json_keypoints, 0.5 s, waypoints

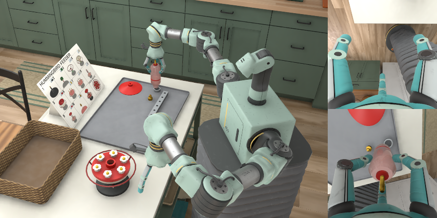R 242 -761 171, 0 0 -100, -99 -14 0, 52, tips 0 -34 146, 30 17 146, -29 17 146. L 429 142 324, 0 0 -100, 0 -100 0, 142, tips 0 82 147, 71 -41 147, -71 -41 147. Base. Camera 633 1031 1362, -19 -76 -63, -97 23 1
{"right": {"points": [241.7, -761.0, 291.0, 277.1, -755.9, 171.0, 206.2, -766.0, 171.0], "thumb": [0.0, -33.7, 146.2], "index": [29.6, 17.0, 146.0], "middle": [-29.0, 16.9, 146.0]}, "left": {"points": [429.3, 141.9, 443.9, 429.1, 61.1, 323.7, 429.0, 223.2, 324.1], "thumb": [0.0, 82.0, 146.6], "index": [71.1, -41.0, 146.5], "middle": [-71.1, -41.0, 146.5]}, "base": [0.0, 0.0, 0.000]}

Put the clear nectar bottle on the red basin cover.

{"right": {"points": [317.5, -621.8, 327.6, 337.8, -602.7, 207.4, 295.5, -641.1, 207.7], "thumb": [0.0, -19.8, 141.8], "index": [10.5, 6.7, 138.6], "middle": [-10.4, 6.7, 138.3]}, "left": {"points": [429.5, 142.3, 443.8, 429.2, 61.3, 323.7, 429.1, 223.4, 323.9]}}
